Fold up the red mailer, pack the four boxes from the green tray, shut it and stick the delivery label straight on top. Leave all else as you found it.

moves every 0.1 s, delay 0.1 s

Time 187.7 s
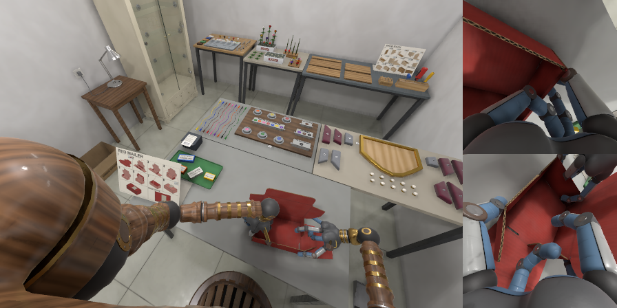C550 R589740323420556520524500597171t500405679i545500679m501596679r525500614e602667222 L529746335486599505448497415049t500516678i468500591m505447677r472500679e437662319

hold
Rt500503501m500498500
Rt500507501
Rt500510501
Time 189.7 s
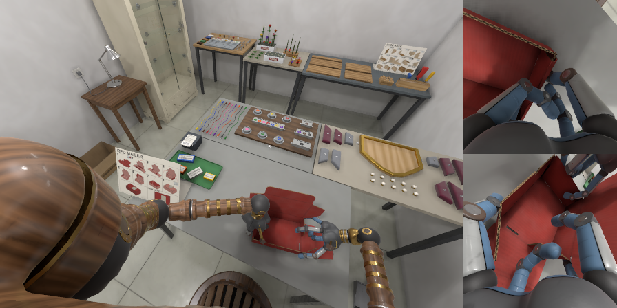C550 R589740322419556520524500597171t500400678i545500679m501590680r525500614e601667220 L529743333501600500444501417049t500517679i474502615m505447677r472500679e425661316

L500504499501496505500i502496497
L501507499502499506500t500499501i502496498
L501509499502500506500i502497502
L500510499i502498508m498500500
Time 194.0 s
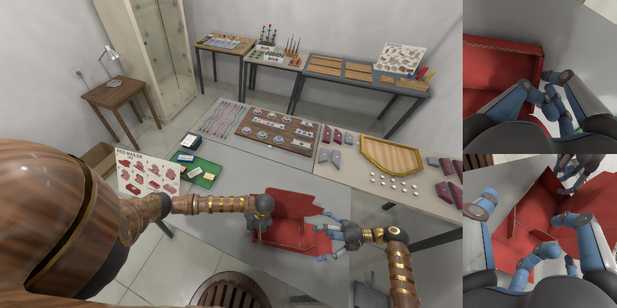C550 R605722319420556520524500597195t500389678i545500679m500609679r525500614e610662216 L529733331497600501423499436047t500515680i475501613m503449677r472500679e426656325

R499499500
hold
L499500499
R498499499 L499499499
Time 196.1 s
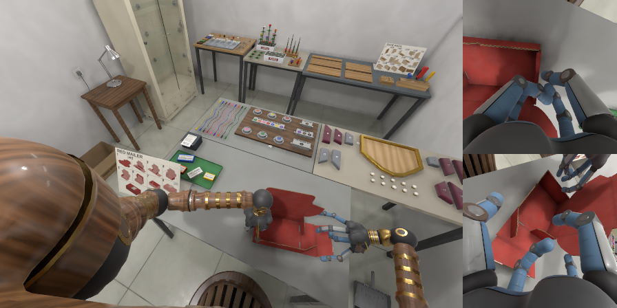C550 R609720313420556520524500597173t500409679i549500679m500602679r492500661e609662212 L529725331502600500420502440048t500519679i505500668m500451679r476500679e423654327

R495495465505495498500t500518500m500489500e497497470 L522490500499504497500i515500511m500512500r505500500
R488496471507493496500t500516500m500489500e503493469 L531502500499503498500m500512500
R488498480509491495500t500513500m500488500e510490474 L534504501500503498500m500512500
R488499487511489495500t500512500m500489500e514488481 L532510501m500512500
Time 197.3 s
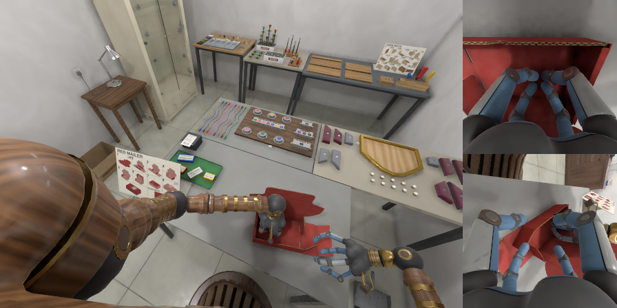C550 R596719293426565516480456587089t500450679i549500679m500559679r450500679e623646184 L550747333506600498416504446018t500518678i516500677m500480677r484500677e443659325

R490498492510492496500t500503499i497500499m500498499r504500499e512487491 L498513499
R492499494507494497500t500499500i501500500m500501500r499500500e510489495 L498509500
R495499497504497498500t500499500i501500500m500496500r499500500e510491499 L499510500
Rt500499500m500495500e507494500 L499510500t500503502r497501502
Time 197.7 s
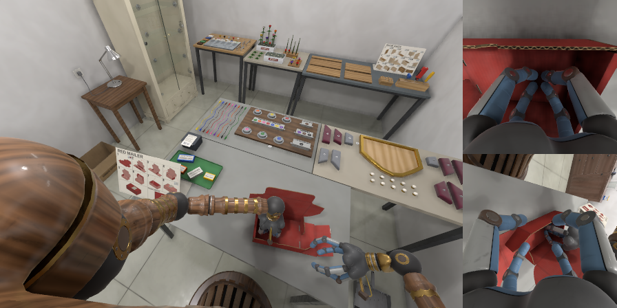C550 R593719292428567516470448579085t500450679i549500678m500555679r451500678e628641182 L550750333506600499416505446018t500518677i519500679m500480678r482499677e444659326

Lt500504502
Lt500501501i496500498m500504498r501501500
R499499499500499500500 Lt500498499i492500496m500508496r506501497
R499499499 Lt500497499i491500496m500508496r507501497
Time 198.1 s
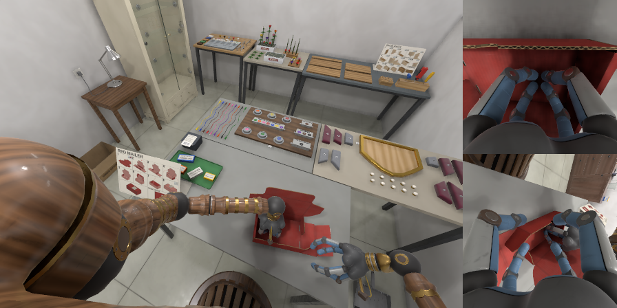C550 R593719292428567516469447579081t500450678i550500678m500550679r450500679e629640182 L550750333506600498416504446016t500517677i518500678m500482678r483499677e444659326

Lt500497499i493500496m500507496r506501497
R500509501e507496505 Li495500497m500505498r504500498
R501522502e517490512 Lm500503498
R501527502e519490515 Li497500499r502500499
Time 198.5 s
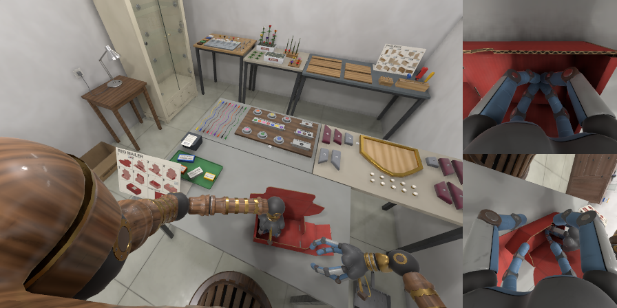C550 R594723292427567516469447579080t500450678i550500678m500550679r450500679e633638185 L550750333506600498416504446006t500513674i511500675m500488675r488500674e445659325

R501526501e509497512 Li498500499m500502499
R501517504e502503511
R501506512e501504512
R500500516 Lt500501502r501500500
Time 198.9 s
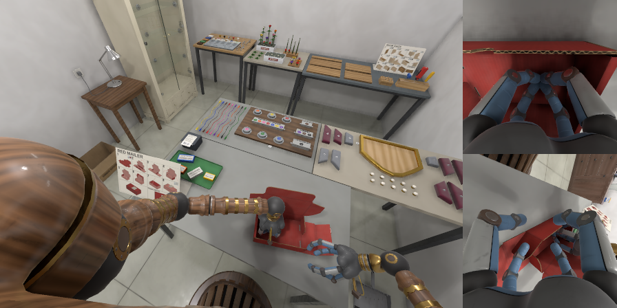C550 R594731294427567516469447579080t500450678i550500678m500550679r450500679e635638189 L550750333506600498416504446006t500513674i511500675m500487675r489500674e444659325

R498499517 Lm500502499
R496499517
R493499516 Lt500502502i499500500m500501500
R491499515 Lr499500500
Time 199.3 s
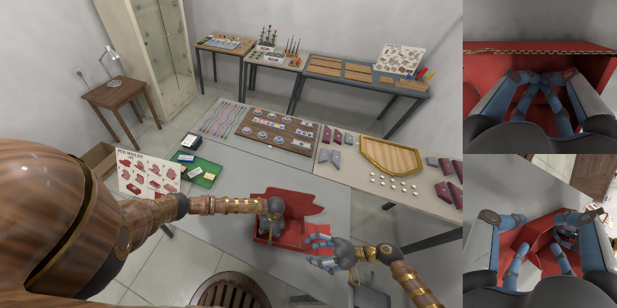C550 R593731302427567516469447579080t500450678i550500678m500550679r450500679e636640197 L550750333506600498416504446006t500513674i511500675m500487675r489500674e444659325

R489499514500501500500 Li500500499
R487500513 Lt500503502i501500500m500499500r499500501
R485500511
R484499508 Lt500502502i499500500m500501500
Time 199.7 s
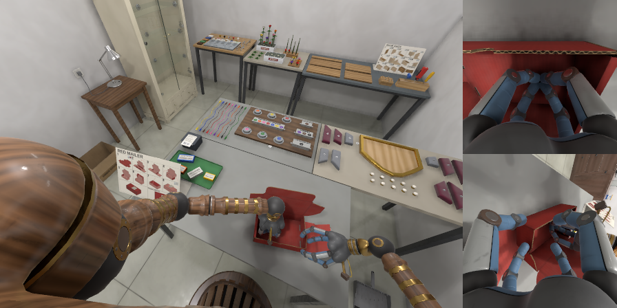C550 R588731308427567516469448580080t500450678i550500678m500550679r450500679e635642201 L550750333506600498416504446007t500513674i512500675m500487675r488500674e444659325

R483499506 Lt500501502i498500499m500502499r501500500
R482499503 Li497500498m500503498r502500499
R481500500e499501501 Li497500499m500502499
R482500498r501501501 Li498500500r501500500
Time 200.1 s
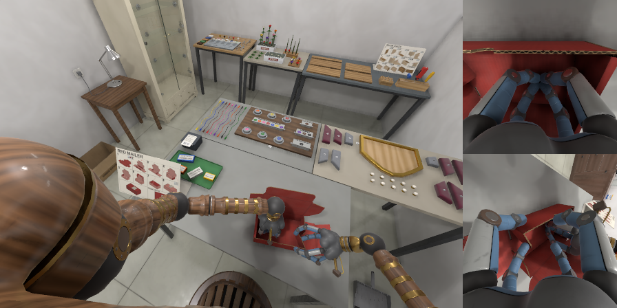C550 R581731309427567516469448579080t500450678i550500678m500550679r450500679e634644202 L550750333506600498416504446006t500513674i512500675m500487675r488500674e444659325

R483499496 Li499500500m500501500
R500498500 Lt500502502m500501500r500500501
R523497505r501501500 Lt500503502i501500500m500500501r499500501
R540496508 Lm500499500r498500501
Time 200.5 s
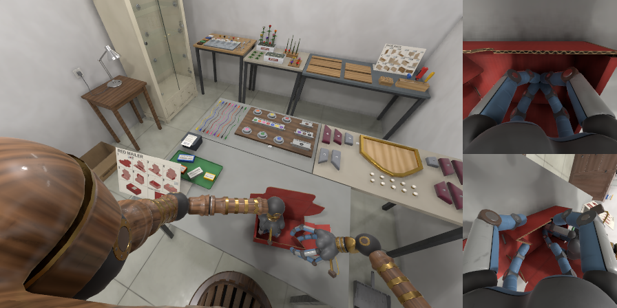C550 R582731310428567516469447579080t500450678i550500678m500550679r450501680e635643202 L550750333506600498416504446006t500513674i512500675m500487675r489500675e445659325

R546495509 Lt500504503i502500501m500498501
R547496508r500500499 Lt500503503
R547498506500500499500r500499499 Lt500502502i500499500m500501500r499500501
R547498505
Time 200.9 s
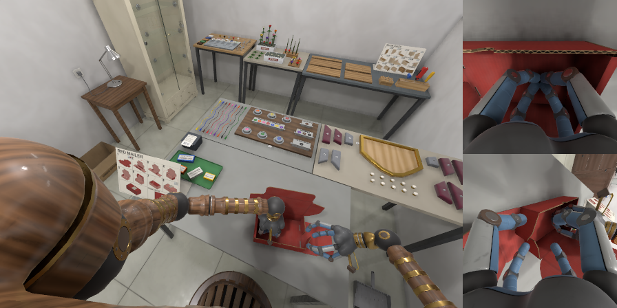C550 R603729313427567516469447579080t500450678i550500678m500550679r450501679e639640208 L550750333506600498416504446007t500513674i513500675m500487675r488500675e444659325

R547498504500500499500 Lm500501500r499500501
R546503503500500498500 Lm500499500
R544508502499500497500
R531514501499500497500
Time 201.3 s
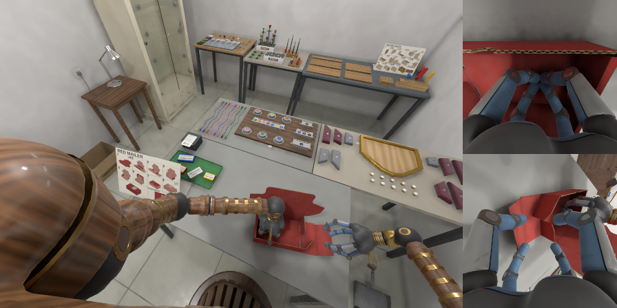C550 R624731314428568516468448580080t500450678i550500678m500550679r450500679e642637215 L550750333506600498416504446007t500513674i513500675m500486675r488500675e444659325

R513521501500500497500
R502519500500501497500 Lm500501500
R499511500 Li499500500
R499505500
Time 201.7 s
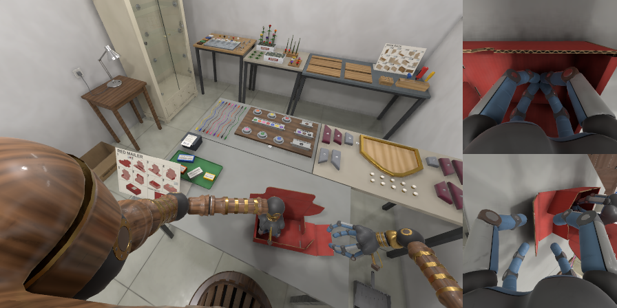C550 R628738315430570516467450580080t500450678i550500678m500550679r450500679e641639219 L550750333506600498416504446007t500513674i513500675m500486675r488500675e444659325

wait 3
Li501500500
Lt500503502
R500499500
Lt500502502
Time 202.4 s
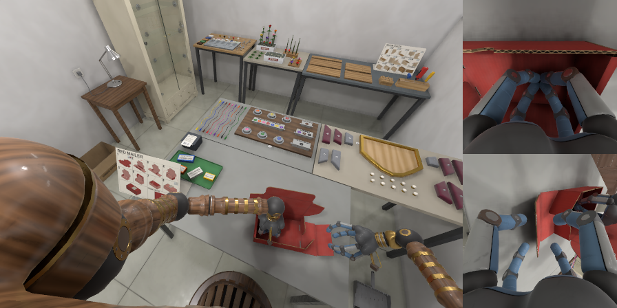C550 R628739315431570516467450580080t500450678i550500678m500550679r450500679e641639219 L550750333506600498416504446007t500514674i513500675m500486675r488501675e444659325

R499499500 Li499500499r500499500
Lt500501502i498500499m500502499
hold
R498494500
R495479499500499502500e506493494 Li499500500m500501500
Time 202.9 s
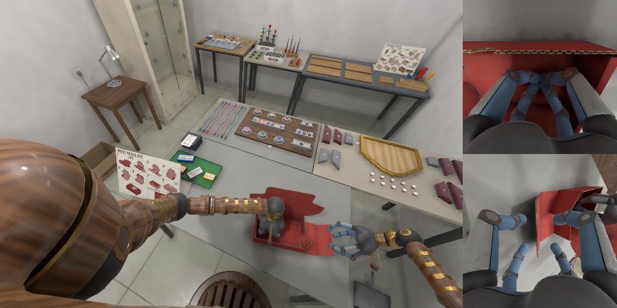C550 R628738315431570516467450580080t500450678i550500678m500550679r450500679e641639218 L550750333506600498416504446006t500513674i512500675m500487675r488500675e444659325

R489470496500499503500e507492486
R474477487501499503500e499498475 Lt500503502i500500501r499500501
R460487479 Lm500499500
R454493476 Li501500500r498500501
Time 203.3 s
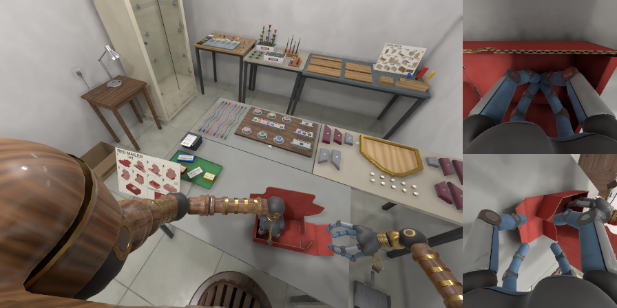C550 R617728310429568516468448579080t500450678i550500678m500550679r450500679e641638207 L550750333506600498416504446007t500514674i512500676m500487675r488500675e444659325

R454495477
R455497477500500502500e487505473
R459503483 Li499500500m500501500r500500501
R473512497500499502500 Lt500501502i498500499m500503499r501500500
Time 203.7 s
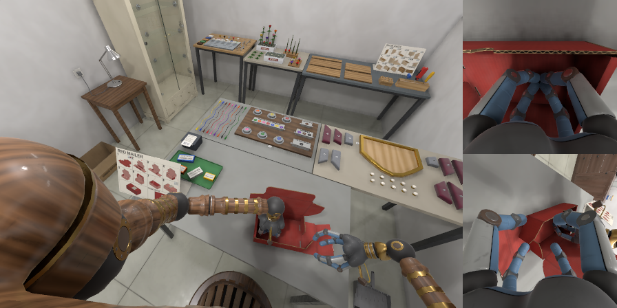C550 R598727301428567516469447579080t500450678i550500678m500550679r450500679e635640194 L550750333506600498416504446007t500513674i513500675m500486675r488500674e444659325

R486517510500497503500 Li497500499
R490511516500497504500 Li498500499
R489503516500497504500 Lt500502502i499500500m500501500r500500501
R486499514501497503500 Lt500503502i501500500m500500501r499500501
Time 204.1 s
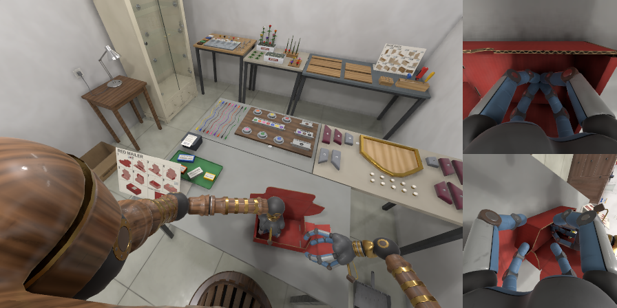C550 R593732306424563513468445578080t500450678i550500678m500550679r450500678e633645203 L550750333506600498416504446006t500513674i512500675m500487675r488500675e444659325

R483499511501496504500 Lm500499500r498500501
R481499508501496504500 Lt500504503i502500501m500498501
R480500504501497503500 Lr497500502
R478500499500497503500r500501500 Lt500503502i500500501m500500501r499500501
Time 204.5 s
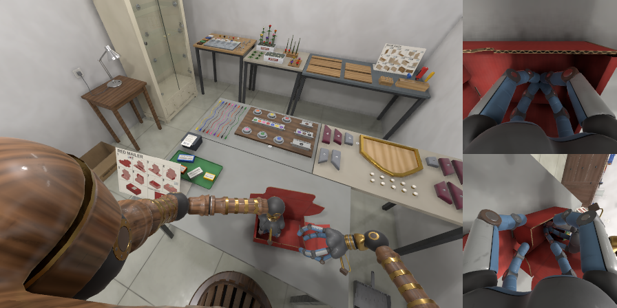C550 R585732310420559510467443575080t500450678i550500678m500550679r450499678e631648208 L550750333506600498416504446007t500513674i513500675m500487675r488500675e444659325

R478499495500496502500r500501500e499502503
R480499492r500501501
R483499489500498500500 Lm500499500r498499501
R486499488
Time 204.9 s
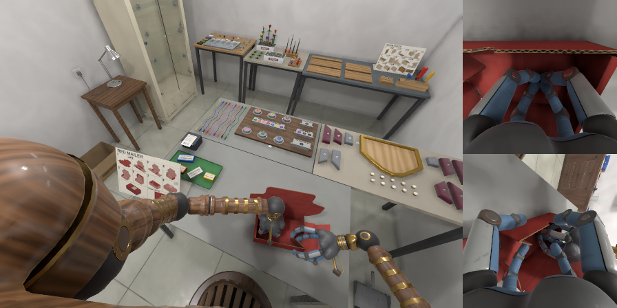C550 R576731306418557506465442574080t500450678i550500678m500550679r449500679e630648207 L550750333506600498416504446007t500514674i513501676m500487675r488501675e444659325

R489500489
R492500491
Rr502500499 Lt500502502i500499500r499499501
R503500505 Lm500501500
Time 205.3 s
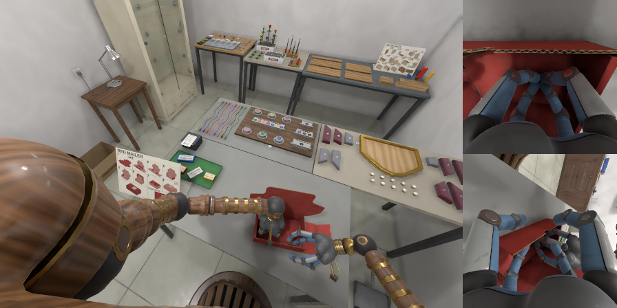C550 R573731303418557506465442574080t500450678i550500678m500550679r449501679e629648203 L550750333506600498416504446007t500514674i513500676m500486675r488500675e444659325

R510500512
R518499515500501500500
R523499514500503499500
R527500508500505497500
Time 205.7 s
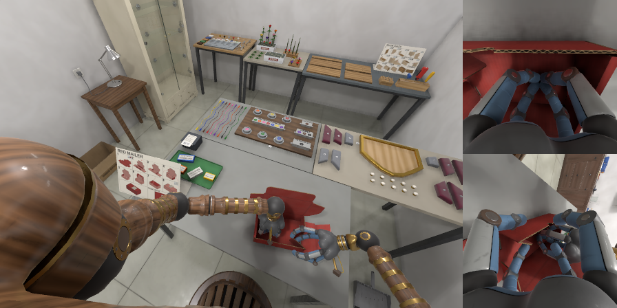C550 R581731308419557508466442574080t500450678i550500678m500550679r451501679e630648208 L550750333506600498416504446007t500514674i513500676m500487676r488500675e444659325

R530499502499506495500r500499500e509491495
R536494499499507493500e513486489
R540491501499507492500e514485489
R544493504499505494500e514487500
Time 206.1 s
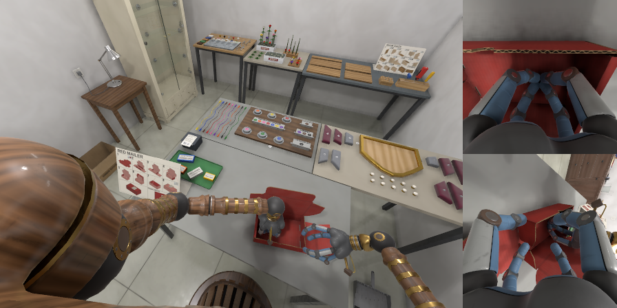C550 R597730310425565514468447578080t500450678i550500678m500550679r451500679e635643205 L550750333506600498416504446007t500514674i513500676m500487676r488500675e444659325

R546496508500502497500
R546499510500501498500
R545502511
R544506510499500498500
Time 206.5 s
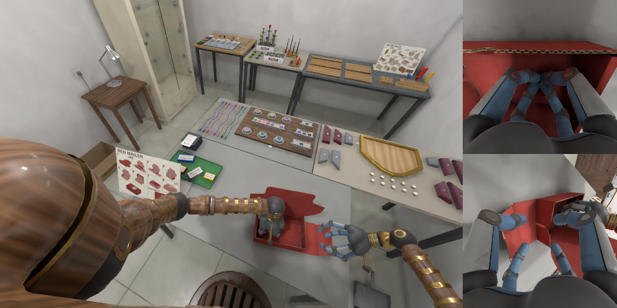C550 R618729314428567516468448579080t500450678i550500678m500550679r451500679e640639212 L550750333506600498416504446007t500514674i513500676m500487676r488500675e444659325

R537511508e510492528
R521518505500500497500
R506521502500500496500
R500515500
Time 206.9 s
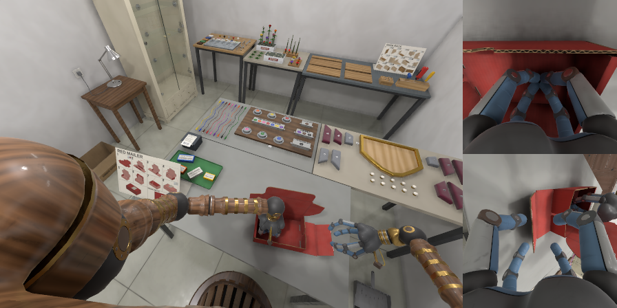C550 R629737316430570515466449579080t500450678i550500678m500550679r451500679e641638221 L550750333506600498416504446007t500514674i513500676m500487676r488500675e443659325

R499508499
hold
Lm500499500r498500501
hold
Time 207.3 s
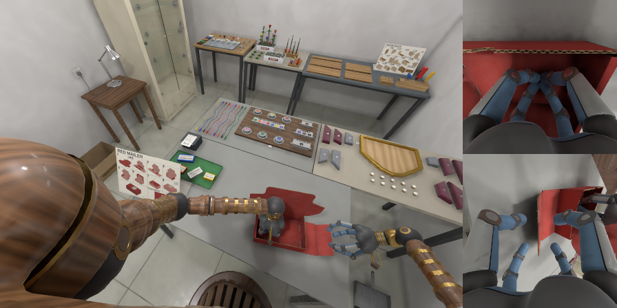C550 R629739316430570515466450580080t500450678i550500678m500550679r451500679e641639222 L550750333506600498416504446007t500514674i513500676m500486675r488500675e444659325

hold
R490502502499500497500
R480505505499500494500 Lm500501500r499500501
R474508506499500492500e499501495 Lt500502502i499500499
R473510505498500491500
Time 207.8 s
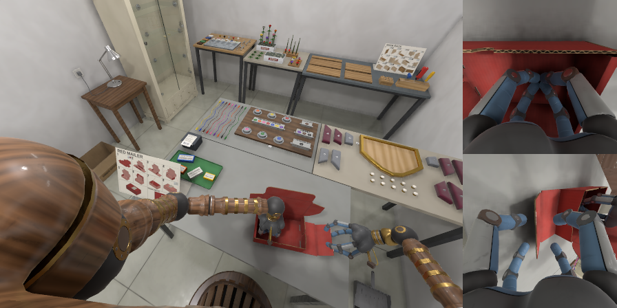C550 R625740317434573514464452580080t500450678i550500678m500550679r451500679e640640220 L550750333506600498416504446007t500513674i513500675m500486675r488500675e444659325

R471509506498500492500
R469506506499500493500
R477503504499500495500
R487500502499500497500
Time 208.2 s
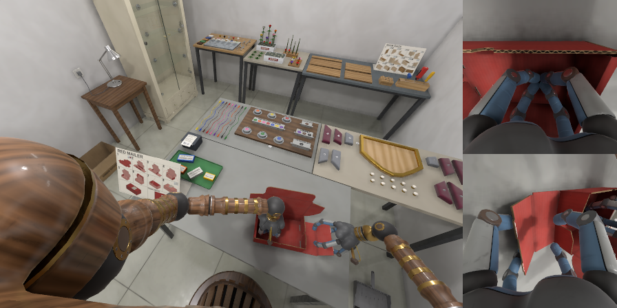C550 R612745320444582512458459581081t500450678i550500678m500550679r450499679e639641219 L550750333506600498416504446007t500513674i512500675m500486675r488500675e444659325

R493496501500500498500r500501500
R494492501500500498500m500499500r501501500
R494488501499500497500t500504499i495500499m500494499r506501499
R493486501499500497500t500506499i491500498m500490498r510501498e508491499
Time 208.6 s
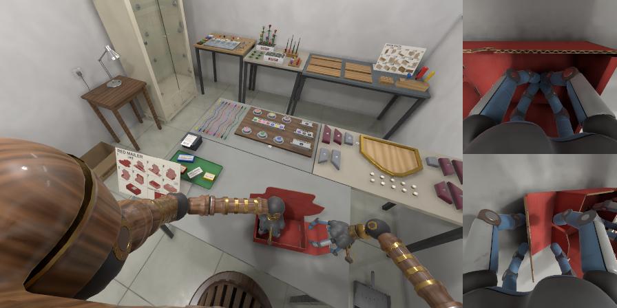C550 R609743320448585511456462582081t500450678i550500678m500550679r450499679e641639218 L550750333506600498416504446007t500513674i512500675m500486675r488500675e444659325

R491484502499500496500m500492498
R488483502499500496500i496500499m500496499r507501498
R485482503499500496500i499500500r504501499
R482482503499500495500t500502500i501500501m500501501r502501500
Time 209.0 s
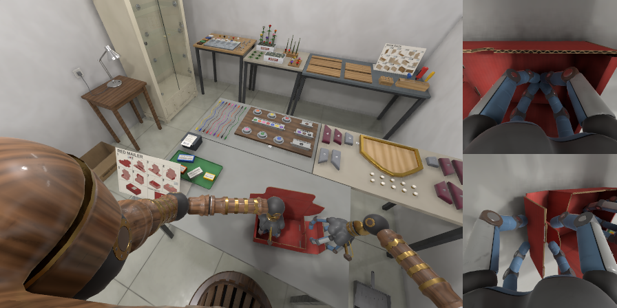C550 R606736321454588510454467582068t500454678i542500677m500542677r455499678e644635217 L550750333506600498416504446007t500513674i512500675m500486675r488500675e444659325

R480484504499499494500t500501500i502500501m500502501
R478486504499499494500i502500501m500503501
R477488504498500495500i502500501
R477490504498500496500r501502500
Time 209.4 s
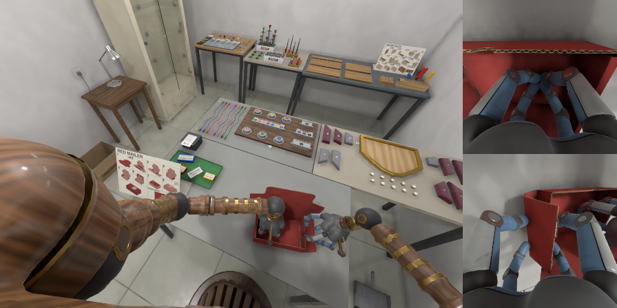C550 R600730322462592509452472583069t500454678i543500678m500543678r455498678e646634219 L550750333506600498416504446007t500513674i512500675m500486675r488500675e444659325

R478493504t500500501r501501500
R481495504500499500500t500496501i505500501m500505501r496501501
R487497502m500505501r495502501
R494498501500500502500t500495500r495502500
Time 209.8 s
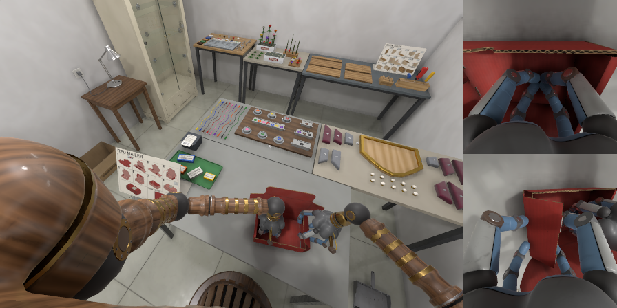C550 R591727324465594507450475583074t500453679i546500679m500547678r453498679e646634223 L550750333506600498416504446007t500513674i512500675m500486675r488500675e444659325

R512500498501500507500t500498500i502500500r495503500
R528501494503500512500m500501500r496503500
R537499492504500515500
R538497491504500516500r500502500e500498485
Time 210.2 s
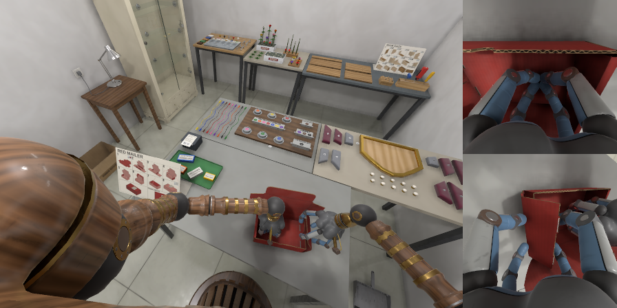C550 R598727323454588510454467582080t500450679i549500679m500549679r448500679e645634216 L550750333506600498416504446007t500513674i512500675m500486675r488500675e444659325

R537497492503500515500r502500500e499500492
R537497492503500515500r503499500
R540500491503500515500
R542503491503500514500
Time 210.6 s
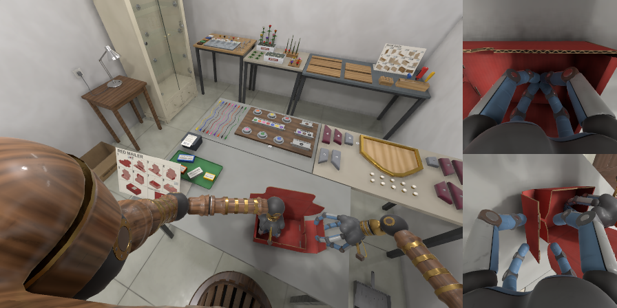C550 R614725319434574514464453580080t500450679i549500679m500550679r449500679e644636214 L550750333506600498416504446007t500513674i512500675m500486675r488500675e444659325

R535505492502500511500
R525505494502499507500e501500517
R515503496501499504500e503498513
R507501498500500502500
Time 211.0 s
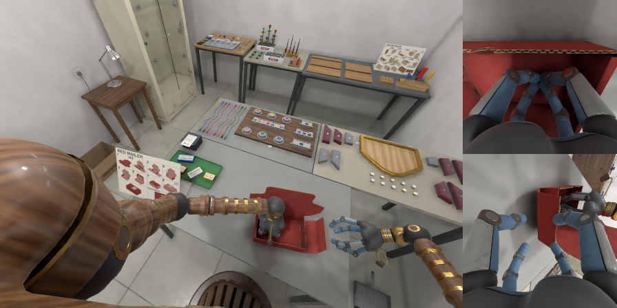C550 R628727316424562517472444578080t500450679i549500679m500550679r450500679e643636220 L550750333506600498416504446007t500513674i512500675m500486675r488500675e444659325

R502500499
hold
hold
hold
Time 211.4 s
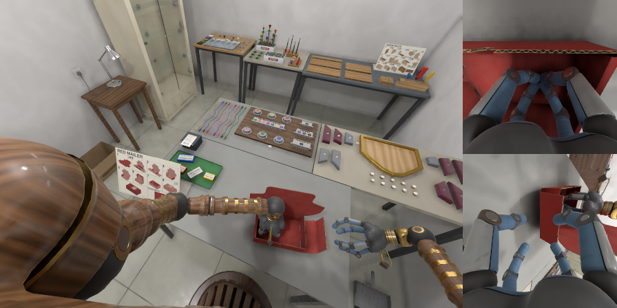C550 R629727316423561517472444578080t500450679i549500679m500550679r450500679e644636220 L550750333506600498416504446007t500513674i512500675m500486675r488500675e444659325

Rt500508503i494500501m500508500r506500501
Ri494500502r506500502
Rt500508503i486500496r506500502
Rt500509502i486500495r506500501
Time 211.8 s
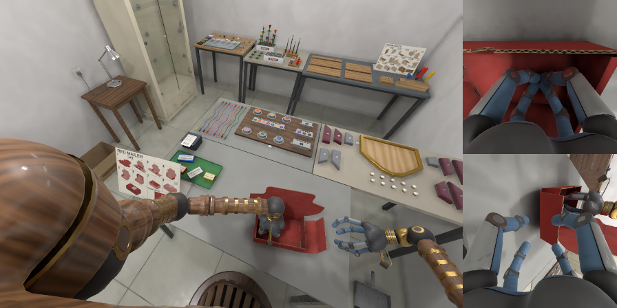C550 R629727316423561517472444578079t500458682i542500680m500557679r455500681e644636220 L550750333506600498416504446007t500513674i512500675m500486675r488500675e444659325

Rt500511501i486500495r508500500
Rt500513499i486500494r509500500
Rt500516497i487500494r509500499
Rt500514496i487500493r510500498
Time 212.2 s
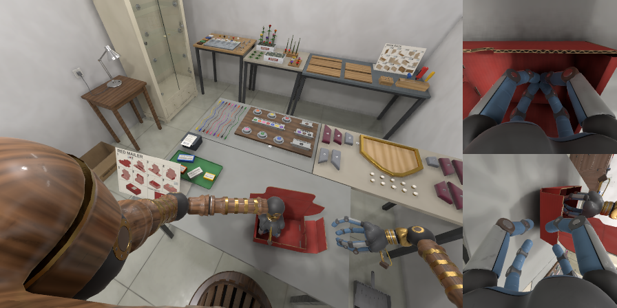C550 R629727316423561517472444578064t500473682i524500672m500557679r465500681e644636220 L550750333506600498416504446007t500513674i512500675m500486675r488500675e444659325

Ri487500492r508500498
Ri488500492
Ri488500492
Rt500501500i489500491
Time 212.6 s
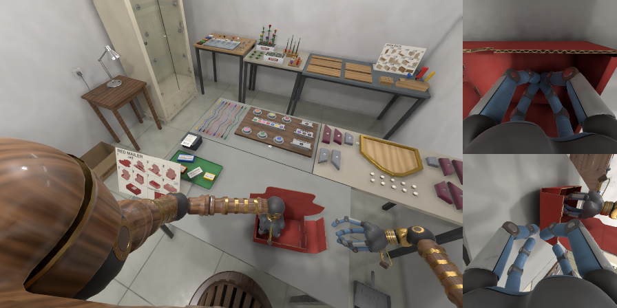C550 R629727316423561517472444578056t500482679i509500662m500557679r472500679e644636220 L550750333506600498416504446007t500513674i512500675m500486675r488500675e444659325

R498500500i489500491
R497505498502498500500i490500490
R496510496505497500500i490500490
R496512496506496500500i491500490
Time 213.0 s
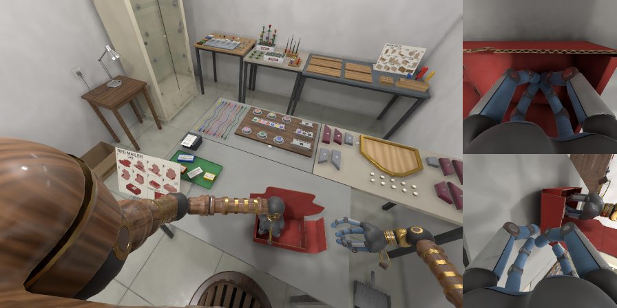C550 R628729315422561517471441576055t500483679i497500651m500557679r472500679e642638220 L550750333506600498416504446007t500513674i512500675m500486675r488500675e444659325

R496513496505496500500i491500489
R495513496505496500500i492500489
R495514495506496500500i492500489
R496513495506496500500i493500489
